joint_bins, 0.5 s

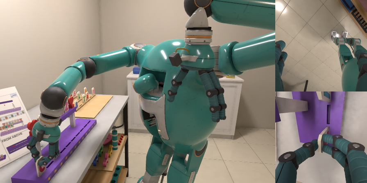R joints 93 15 -79 54 69 -84 -80, 591 -8 82, 25 -21 -95, -73 61 -33, 2, tips 0 -10 146, 12 10 146, -12 9 146. L joints 113 112 -78 131 -60 99 -45, 272 354 325, 0 0 -100, 0 -100 0, 126, tips 0 75 145, 12 -74 147, -12 -74 147. Torso joints 480. Base. Camera 638 656 488, -54 -80 -27, -83 56 0

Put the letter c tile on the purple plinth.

128 129 128 129 128 127 128 16 128 118 131 128 136 130 128 135 130 128 128 128 128 128 128 128 255 128 128 128 128 128 128 128 128 128 128 128 128 128
